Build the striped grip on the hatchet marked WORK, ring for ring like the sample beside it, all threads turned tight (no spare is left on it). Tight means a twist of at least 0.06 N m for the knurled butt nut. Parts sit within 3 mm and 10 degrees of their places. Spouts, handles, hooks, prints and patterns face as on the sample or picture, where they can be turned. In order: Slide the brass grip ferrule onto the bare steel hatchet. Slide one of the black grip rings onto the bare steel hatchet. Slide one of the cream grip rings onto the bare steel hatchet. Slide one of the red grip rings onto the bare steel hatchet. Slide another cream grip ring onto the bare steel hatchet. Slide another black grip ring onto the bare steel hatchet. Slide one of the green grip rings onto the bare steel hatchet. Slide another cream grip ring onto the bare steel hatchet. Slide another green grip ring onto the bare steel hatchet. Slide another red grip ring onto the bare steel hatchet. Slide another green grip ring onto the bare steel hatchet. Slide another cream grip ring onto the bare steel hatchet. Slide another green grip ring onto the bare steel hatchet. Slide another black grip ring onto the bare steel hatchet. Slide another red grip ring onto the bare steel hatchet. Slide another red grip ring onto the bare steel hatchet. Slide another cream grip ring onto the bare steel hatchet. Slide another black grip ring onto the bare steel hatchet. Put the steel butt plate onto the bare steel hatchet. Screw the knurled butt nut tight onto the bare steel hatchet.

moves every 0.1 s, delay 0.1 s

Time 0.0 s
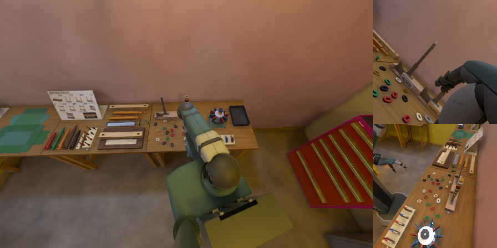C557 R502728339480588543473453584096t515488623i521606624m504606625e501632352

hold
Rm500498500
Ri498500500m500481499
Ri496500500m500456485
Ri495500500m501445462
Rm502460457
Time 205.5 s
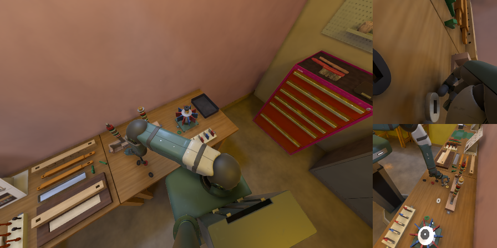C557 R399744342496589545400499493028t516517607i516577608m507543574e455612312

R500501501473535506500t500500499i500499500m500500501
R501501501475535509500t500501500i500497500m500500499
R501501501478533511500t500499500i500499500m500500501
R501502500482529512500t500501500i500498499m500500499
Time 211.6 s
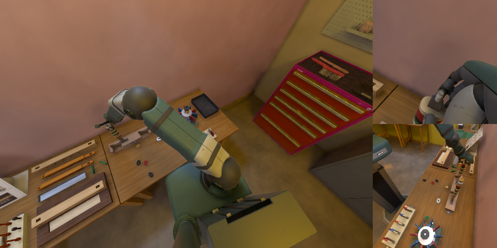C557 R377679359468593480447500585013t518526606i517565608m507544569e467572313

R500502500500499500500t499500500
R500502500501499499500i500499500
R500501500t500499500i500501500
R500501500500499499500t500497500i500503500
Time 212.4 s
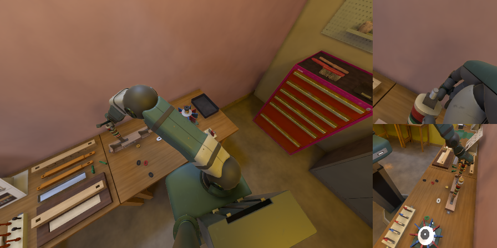C557 R381679361469593481448500585018t517523606i517568608m507544569e469571313

R533519485498505504500i499508499m500499504
R533528471498504504500m500500504
R533534464497503505500
R533536460497502505500
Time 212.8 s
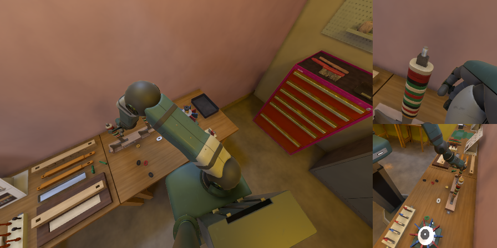C557 R394687353462591480453500588030t516516607i516578607m507544573e471567313

R533536460497502505500
R532536459497501505500
R532537459497501505500
R531536460497501505500
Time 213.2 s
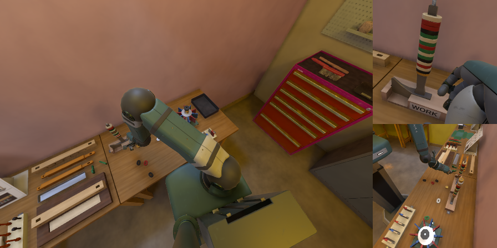C557 R407702336455586478456500590030t516516607i516578607m507544574e467572312

R531536460497500505500
R531536459497500505500
R532536459497499506500
R532535460497498506500
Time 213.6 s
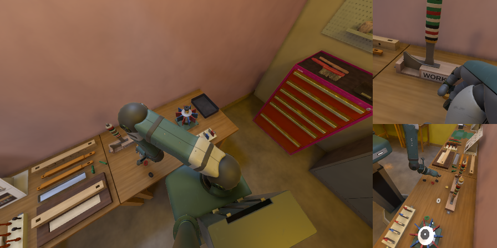C557 R420717319448582474456500590030t516516607i516578607m507544574e459586310

R531535460497498505500
R531535460497497505500
R530533462497497505500
R524527470498497504500
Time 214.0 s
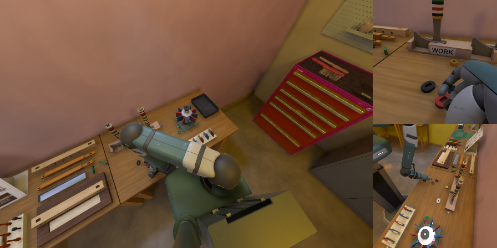C557 R434732302443576469453500588030t516516607i516578607m507544574e452608306

R517519478498497503500
R508510488
R502503496
hold
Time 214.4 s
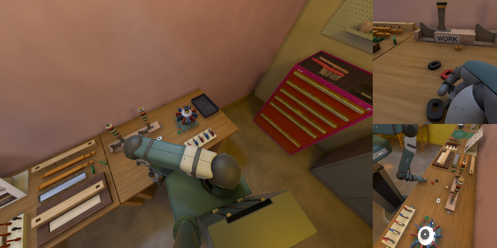C557 R439739294441574466450500587030t516516607i516578607m507544574e450623300

hold
R495503504500501500500
R490507508
R491509507500501500500
R496509504t501503499i501495500
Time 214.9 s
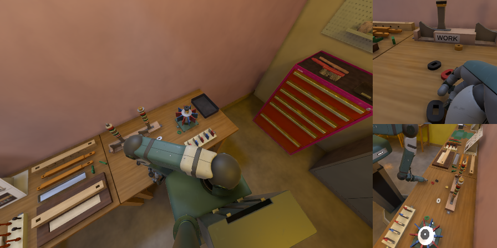C557 R437740296441574466451500587030t516516607i516578607m507544574e450623301

R500509502t501504499
R500508501t501506499i501495500
Ri500495500
Ri500495500
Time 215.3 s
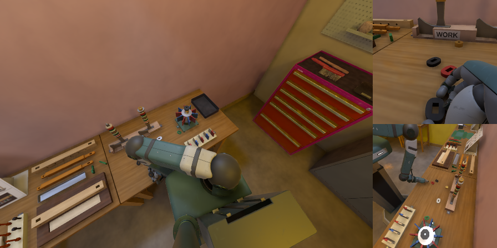C557 R436744297441574467451500587024t516520606i517573607m507544574e451626301

R501500500t500498500i500499500
Rt499500500i500499499m500500499
Rm500500497
Rt500503500i500498500
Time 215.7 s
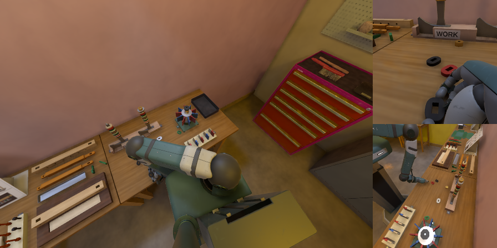C557 R436744297441574467451500587023t516520606i517571608m507544574e451626301

Ri500498500m500500497
Rm500500497
Ri500497499
R500500500503496495500t500502499
R499499500507492489500
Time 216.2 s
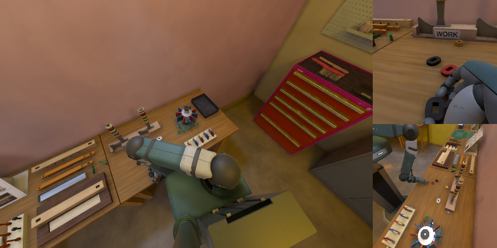C557 R436744297441574467451500587021t516521607i517571608m507544569e451626301

R499499500510488485500
R499499500512485484500
R499499500513482484500
R499499500514481486500
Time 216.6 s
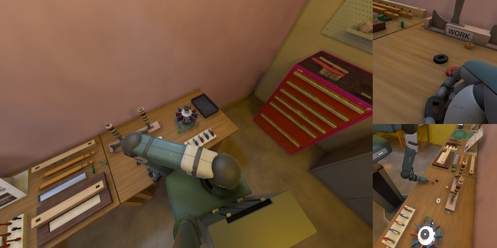C557 R437745297462587470438500578021t517522606i517571608m507544568e450617301

R499499500514480488500
R499499500514479489500
R499500499514478490500
R499500499514478492500
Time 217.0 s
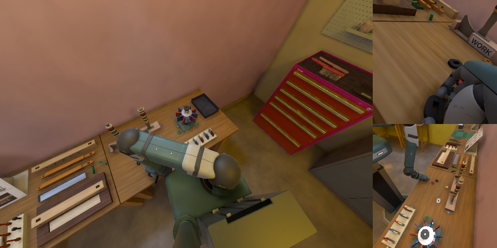C557 R437745297487597482418499557021t517522606i517571608m507544568e450609300

R499500499515478493500
R499499499515477495500
R500499499516477496500
R500500499516477497500
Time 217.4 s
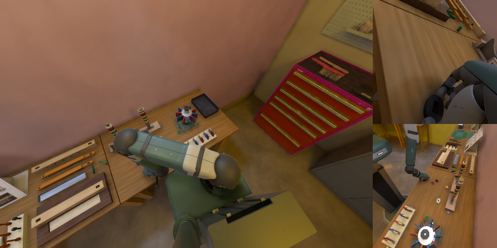C557 R437745298500600501404500527021t517522606i517571608m507544568e449606298

R500500499516477499500
R500500499517477500500
R500500499517478502500
R500500499518479503500
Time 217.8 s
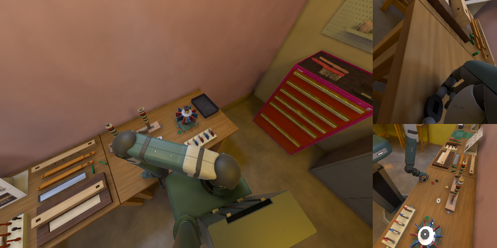C557 R437745298498597525400500493021t517522606i517571608m507544568e449606295

R501500499518480505500
R501500498518481506500
R501500499517484507500
R501501499513489506500i500498500
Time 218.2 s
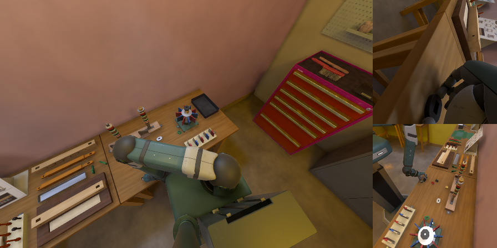C557 R437744299484588545405500467021t517522606i517571608m507544568e448612293

R500501500507494504500t500501500i500499500
R500500500t500499500i500501500
R500500500t499496500i500503500
Rt498495500i500505499
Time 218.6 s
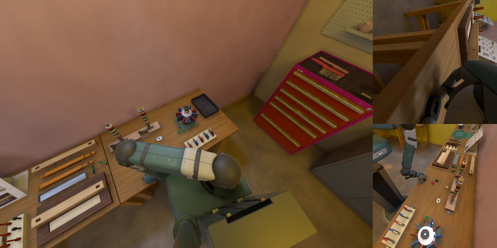C557 R436744299471578555411500454021t517522606i517572608m507544568e447617292

Rt499494500i499506499m500500503
Rt500497501i499504500m500500504
Rt501499500m500500504
Rm500500503
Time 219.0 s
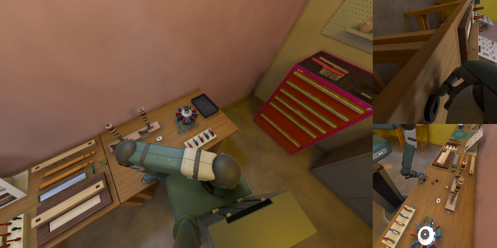C557 R436744299472579555411500454030t516516607i516578607m507544571e448617292

hold
hold
R500500501494505497500
R500499501487512494500
R500499502478521492500
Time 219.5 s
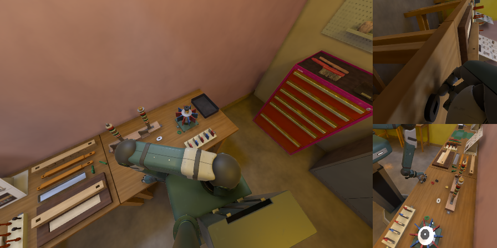C557 R436744299474581553410500457030t516516607i516578608m507544574e448615292

R500498502473529492500
R500498503470535495500
R500499502470538499500t500505500i500495500
R501499502471540503500
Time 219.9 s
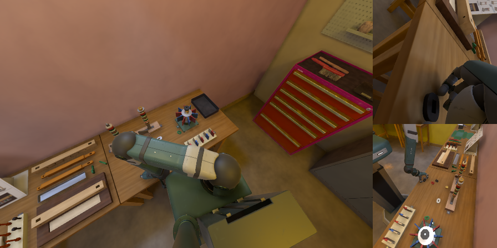C557 R437744299496595530401499488030t516516607i516578608m507544574e449606296

R502500502472541507500t500501500i500499500
R503501501473540512500t500502499i500498499m500500499
R503502501474538516500t500499500m499500500
R502502501476534520500t500500499i500497500m500500498
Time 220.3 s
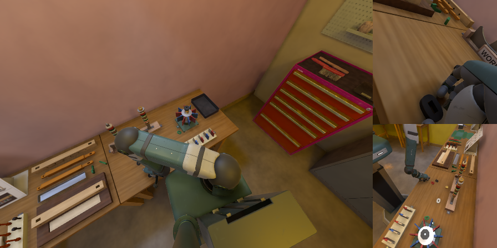C557 R438744297490598485414499552024t516520607i516574608m507544574e450607300

R502502501479530522500t501502500i501496501m500500501
R502502500484521519500t501504500i501496501
R502502500489513514500t500503500i500495500
R501501500494507508500t500504500i500495500
